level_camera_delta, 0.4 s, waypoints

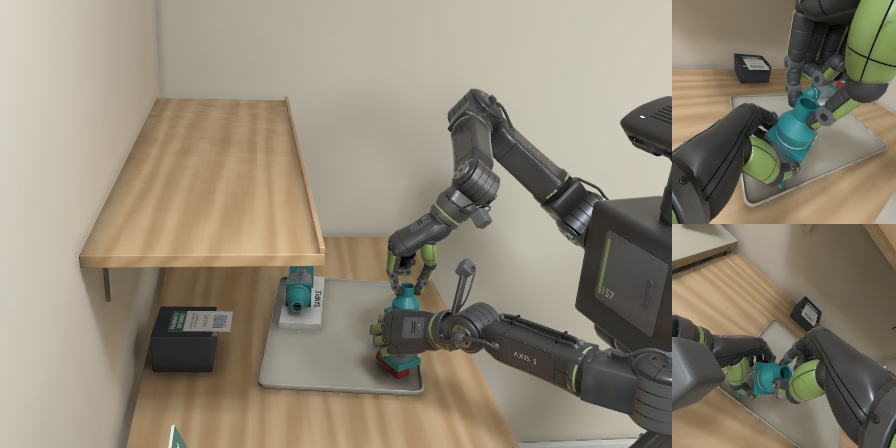R 154 592 1178, -1 100 0, -99 -1 -14, 8, tips 14 30 124, 15 63 125, 6 44 72, -10 40 63, -21 40 57. L 152 680 1182, 6 63 77, 99 3 -10, 40, tips 16 -18 124, 22 -72 126, 5 -74 125, -12 -70 122, -28 -68 109. Base. Camera 1597, 2 37 93, 100 -4 0

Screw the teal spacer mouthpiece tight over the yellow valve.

R499501499499574501492t503518494i503481493m500500495r500500496l500501497 L500501499500500500485t503450478i498528490m500520493r500506499l500500500 B500500500
